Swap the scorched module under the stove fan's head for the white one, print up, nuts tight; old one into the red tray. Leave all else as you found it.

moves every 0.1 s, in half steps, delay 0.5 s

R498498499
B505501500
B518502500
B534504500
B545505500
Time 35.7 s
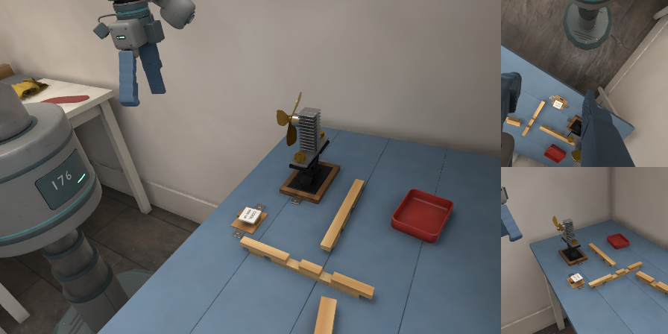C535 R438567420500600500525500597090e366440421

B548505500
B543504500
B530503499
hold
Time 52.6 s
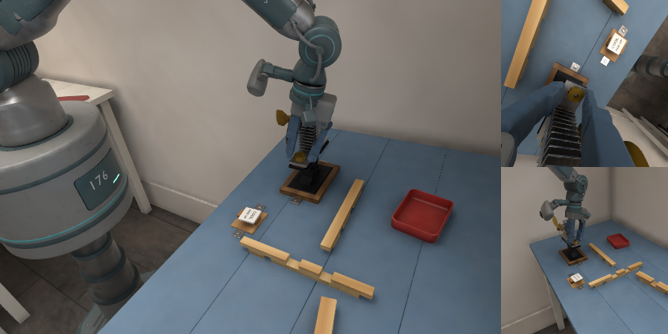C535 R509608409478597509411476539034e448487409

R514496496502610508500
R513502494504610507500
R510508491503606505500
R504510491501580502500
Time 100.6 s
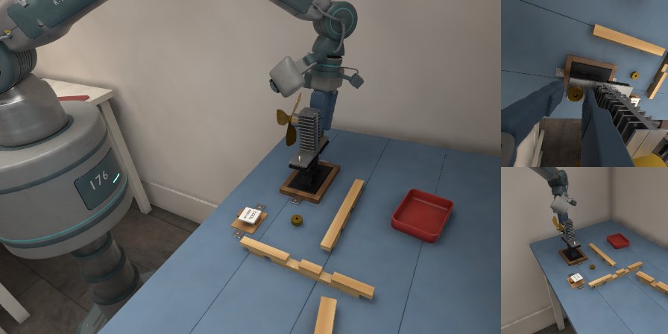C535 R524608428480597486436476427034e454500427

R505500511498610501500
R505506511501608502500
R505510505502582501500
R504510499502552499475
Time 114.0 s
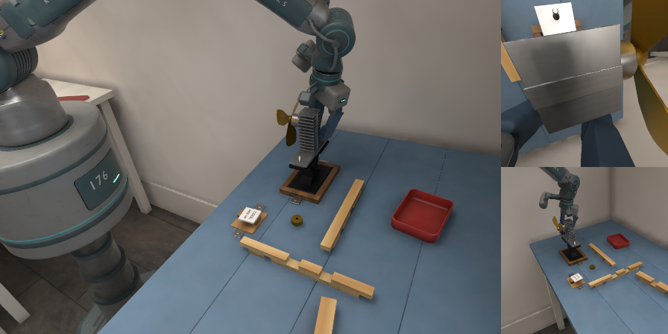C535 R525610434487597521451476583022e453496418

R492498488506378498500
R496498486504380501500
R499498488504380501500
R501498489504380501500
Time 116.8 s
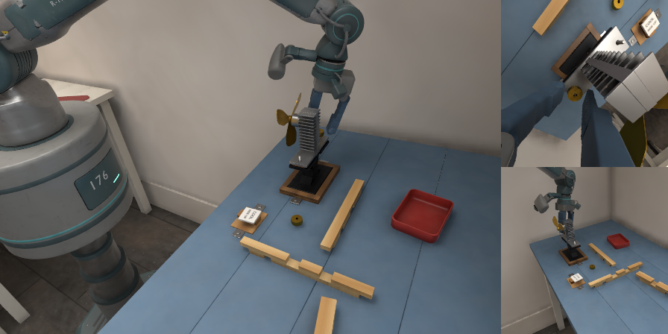C535 R523607432477597506405476518034e454499422

hold
R498496499501500498500
R498496499501494498500
R495496497500468500500
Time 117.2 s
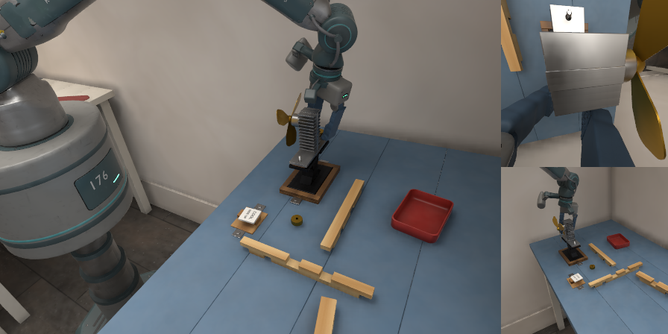C535 R524608434485597519442476578034e453496419

R492496494500436500500
R490496492501406498500
R491496490503388497500
R492496488503382497500
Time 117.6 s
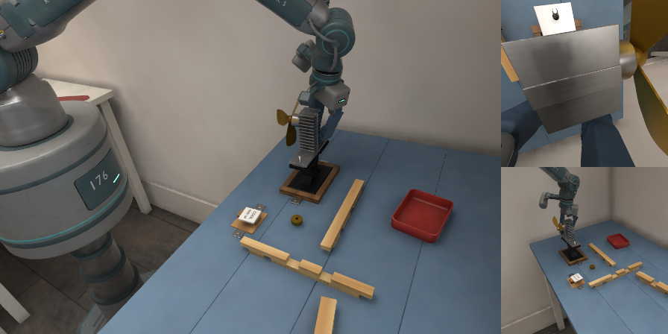C535 R525610434488597521451476584022e452496418

R494498487504380499500
R496498486506380500500
R499498488506380500500
R501498487505380503500
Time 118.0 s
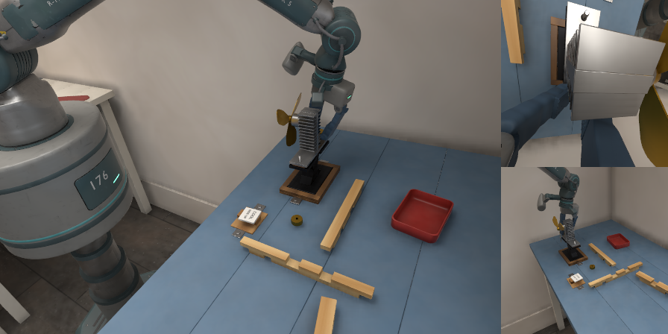C535 R524610433481597515421476556022e454499420

R503498489501382502500
R502498493501396502500
R503498495500416500512
R499498496500450500500
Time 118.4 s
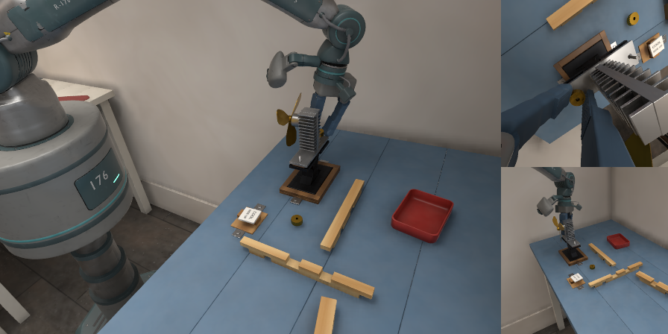C535 R524610430476597498406476475022e455503424

hold
hold
R498496501500502500500
R496490499500514500500
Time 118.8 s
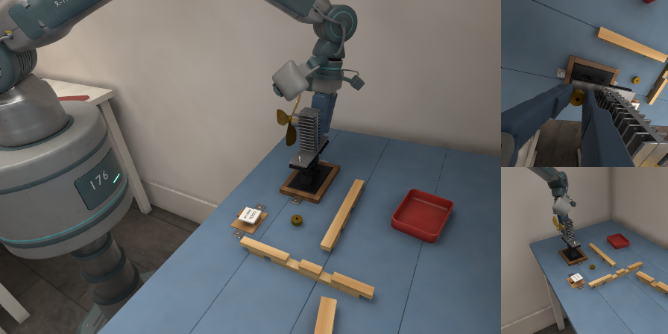C535 R525610428483597482456476414022e454500429

R491484498500534500500
R487482499500568500500
R486486504500598500500
R488492509499610498500
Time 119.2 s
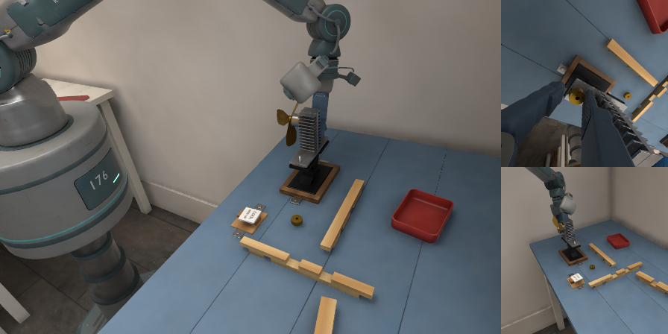C535 R526610428487597479476476406034e453498430

R491494511498612499500
R493494512498612499500
R495496512496612499500
R497496513496610501500
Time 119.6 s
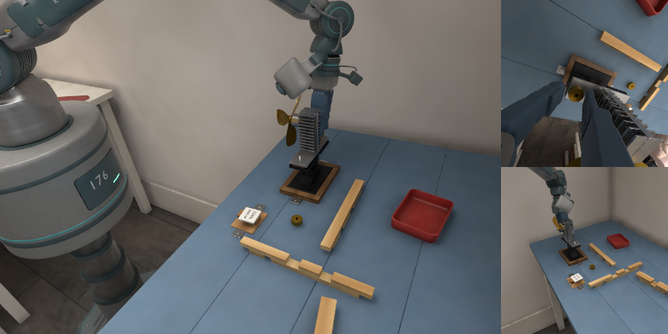C535 R525607428482597482452476416034e453499428

R500498515496610501500
R503502512498612501500
R505506509501608502500
R505510503502582501500
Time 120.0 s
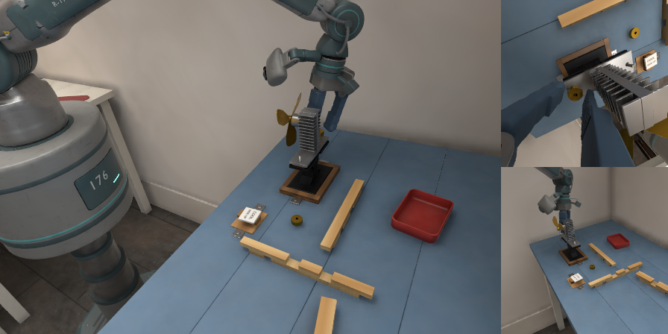C535 R523607430476597498405476478034e454500424

R506510500502552499475
R502506499499524498500
hold
hold
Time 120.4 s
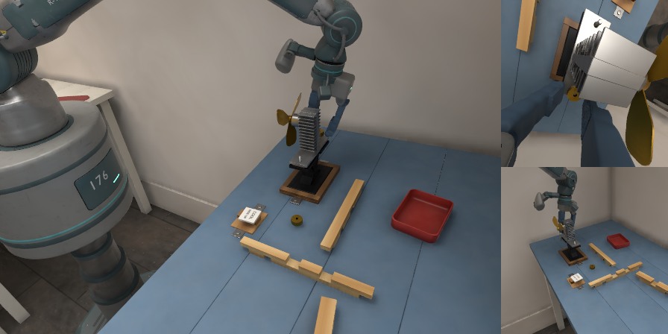C535 R524607434481597513420476555034e453497421

hold
hold
R495498497500468500500
R492500494500432500500
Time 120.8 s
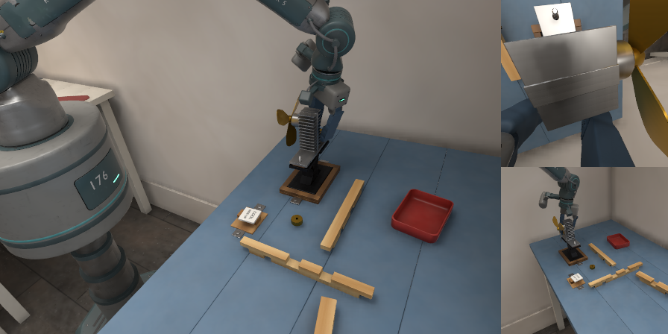C535 R525609434488597521451476584024e452496418

R490500492502404499500
R491500490503388497500
R492500488506380498500
R494500487506380498500
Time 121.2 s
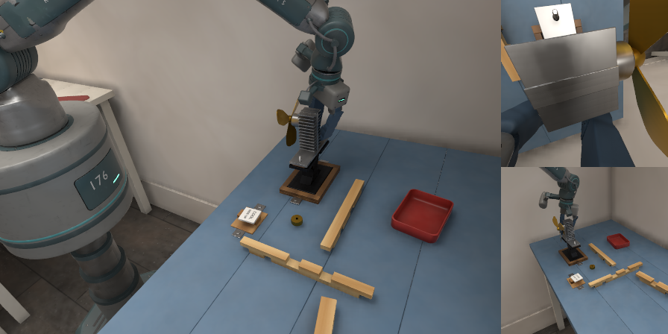C535 R525609434488597521451476584022e452495418

R497500488506380500500
R499500488504380501500
R501500489502378501500
R501500489502380501500
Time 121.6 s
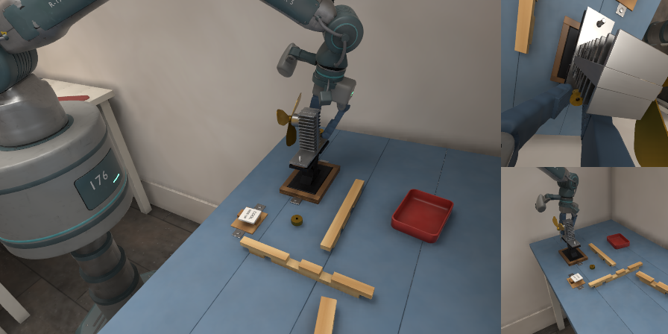C535 R524609432478597511411476538022e454500421

R502500493502394501500
R501500496501416502512
R497500497500450500500
hold
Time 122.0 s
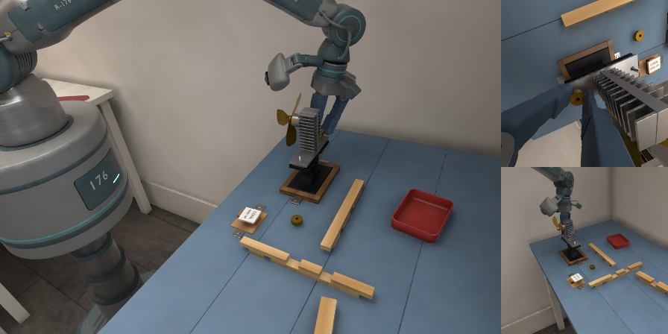C535 R524609429476597494414476456022e455503425

hold
R498496499500502500500
R495490497500514500500
R493484496500534500500
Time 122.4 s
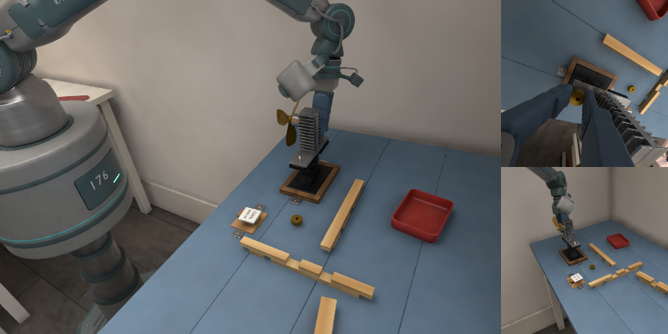C535 R526609428486597480468476408022e453499429

R489482499500568500500
R487486506500596500500
R488492509500610500500
R491494511498612499500
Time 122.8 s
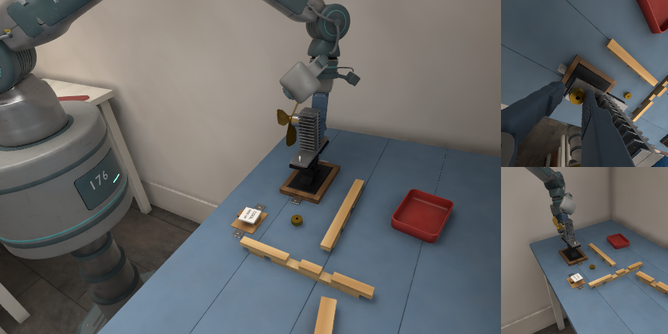C535 R526609428487597478475476406034e453498430

R493494512498612499500
R493496514496612499500
R497496513496612501500
R501498512496610501500
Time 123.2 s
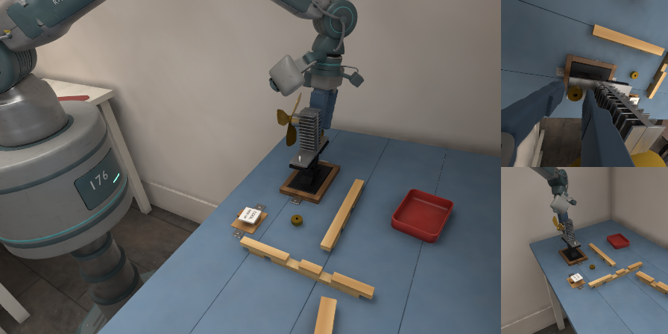C535 R524607428480597486436476427034e453500427

R505502511498610501500
R505506509500608500500
R505510505502582499500
R504510501502552499476
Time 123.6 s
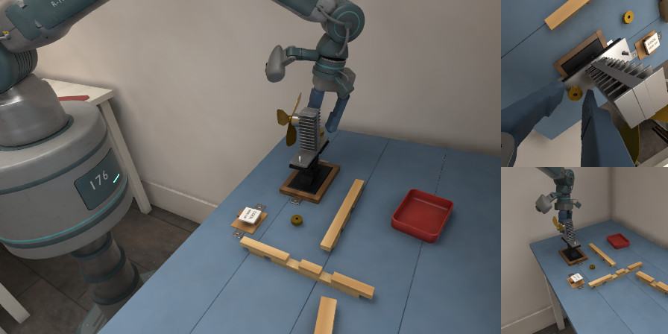C535 R523607431476597502403476498034e454500423

R502508499500524500500
R499500498
hold
R496498499502494499500
